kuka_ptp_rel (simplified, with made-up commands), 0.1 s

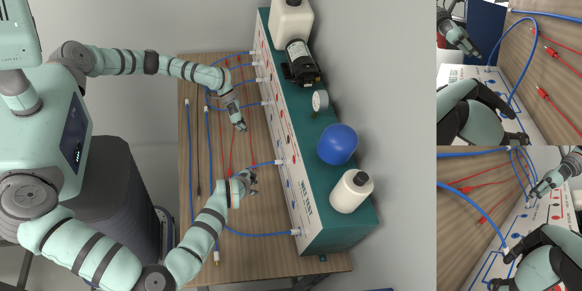R joints 69 49 -73 93 71 -36 -20, 581 -81 147, 59 -5 -81, 9 100 0, 14, tips 12 22 105, 13 59 105, 6 37 62. L joints 43 44 -33 88 90 -63 -52, 580 176 134, 54 2 -84, -4 100 0, 12, tips 13 -22 105, 13 -57 105, 6 -37 62. Torso joints 293. Base. Camera 427 -507 1011, 5 57 -82, 100 -8 0

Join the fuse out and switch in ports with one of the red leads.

R: GRIP(13.6)
L: GRIP(12.1)
SET_base({forward -3.9, left 25.9, turn_left -0.01})
